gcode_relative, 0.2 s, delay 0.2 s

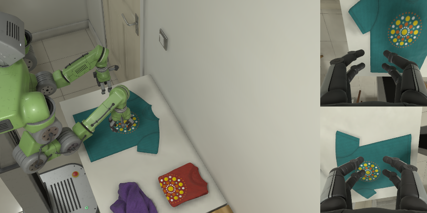R 428 -83 177, -1 0 -100, -98 19 1, 44, tips 18 -30 147, 18 30 146, -18 30 146, -18 -30 146. L 430 197 177, -1 0 -100, 1 -100 0, 43, tips 18 30 146, 18 -29 146, -18 -29 146, -18 30 147. Base. Camera 134 -1045 1658, 28 54 -79, 91 -41 5

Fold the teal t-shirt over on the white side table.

T1 G91 G1 X11.2 Y-0.6 Z-4.3 A0.0 B0.4 C6.4 S43.9
T2 G91 G1 X10.0 Y-0.8 Z-4.4 A0.0 B0.3 C0.5 S43.7
